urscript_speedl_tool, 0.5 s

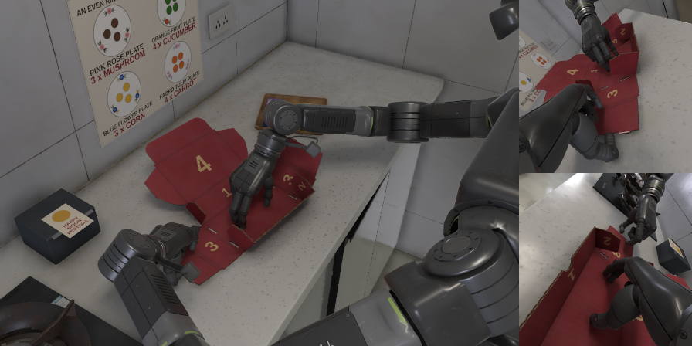R -10 761 830, -1 100 2, -67 1 -75, 70, tips 15 5 125, 24 94 125, 6 86 124, -10 40 66, -22 39 59. L -146 768 683, 9 97 23, -34 24 -91, 30, tips 16 -16 107, 16 -78 107, 6 -44 74, -10 -40 66, -21 -39 60. Base. Camera 777, 0 62 79, 100 0 0

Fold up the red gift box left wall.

speedl(in_tool([0.000, -0.001, 0.000, 0.00, 0.00, 0.00]), a=5) # right
rq_move(115) # right
set_thumb([0.000, 0.007, 0.000]) # right
set_index([-0.002, -0.011, 0.001]) # right
set_middle([-0.002, -0.001, 0.003]) # right
set_ring([0.000, 0.000, 0.000]) # right
set_little([0.000, 0.000, 0.000]) # right
speedl(in_tool([0.006, -0.013, 0.022, -0.14, -0.01, 0.00]), a=5) # left
rq_move(173) # left
set_thumb([0.000, 0.000, 0.000]) # left
set_index([0.000, 0.000, 0.000]) # left
set_middle([0.000, 0.000, 0.000]) # left
set_ring([0.000, 0.000, 0.000]) # left
set_little([0.000, 0.000, 0.000]) # left
set_base([0.000, 0.000, 0.000])
